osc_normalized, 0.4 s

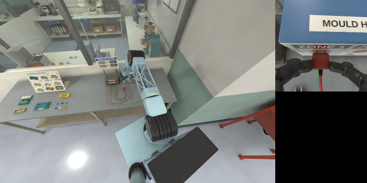R 927 -165 927, 46 -26 -85, -43 -90 5, 29, tips 0 -28 157, 30 127 155, 0 24 159, -30 126 155. Camera 1 168 1970, 50 -28 -82, -49 -87 0

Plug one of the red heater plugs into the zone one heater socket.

[0.024, -0.010, 0.003, 0.000, 0.000, 0.000, 0.81, 0.000, 0.000, 0.000, 0.000, 0.000, 0.000, 0.000, 0.000, 0.000, 0.000, 0.000, 0.000]
